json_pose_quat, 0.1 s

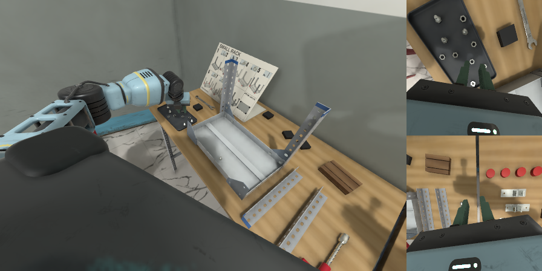R 407 -419 237, 32 -10 -94, -27 -96 1, 26. L 634 437 60, 31 10 -95, 46 -89 6, 22. Base. Head 28 49. Camera 132 38 576, 58 31 -75, 47 -88 0
{"right": {"position": [0.407, -0.419, 0.237], "rotation": [0.027, 0.977, -0.131, 0.168], "gripper": 0.026}, "left": {"position": [0.634, 0.437, 0.060], "rotation": [0.010, -0.958, -0.236, -0.162], "gripper": 0.022}, "base": [0.000, 0.000, 0.000], "head": [0.494, 0.850]}

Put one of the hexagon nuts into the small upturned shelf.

{"right": {"position": [0.408, -0.420, 0.237]}, "left": {"position": [0.638, 0.441, 0.046], "rotation": [0.024, -0.959, -0.250, -0.128]}}
